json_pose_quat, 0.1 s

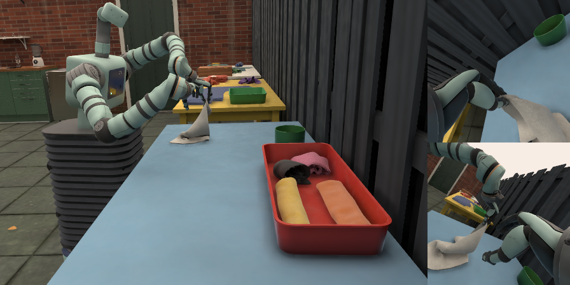R 518 -249 201, -1 61 -79, 34 75 57, 55, tips 13 5 104, 18 73 106, 3 73 106. L 554 -62 169, 11 8 -99, -80 -58 -14, 0, tips 12 -30 105, 18 -43 106, 3 -42 105. Base. Camera 771 -1546 425, -12 95 -29, 99 12 -4
{"right": {"position": [0.518, -0.249, 0.201], "rotation": [0.058, -0.161, -0.933, -0.318], "gripper": 0.055, "thumb": [0.013, 0.005, 0.104], "index": [0.018, 0.073, 0.106], "middle": [0.003, 0.073, 0.106]}, "left": {"position": [0.554, -0.062, 0.169], "rotation": [0.062, -0.888, 0.454, -0.030], "gripper": 0.000, "thumb": [0.012, -0.030, 0.105], "index": [0.018, -0.043, 0.106], "middle": [0.003, -0.042, 0.105]}, "base": [0.000, 0.000, 0.000]}

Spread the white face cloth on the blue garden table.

{"left": {"position": [0.568, -0.058, 0.151], "rotation": [0.062, -0.886, 0.459, -0.031], "thumb": [0.015, -0.052, 0.095], "index": [0.016, -0.027, 0.098], "middle": [0.004, -0.035, 0.101]}}
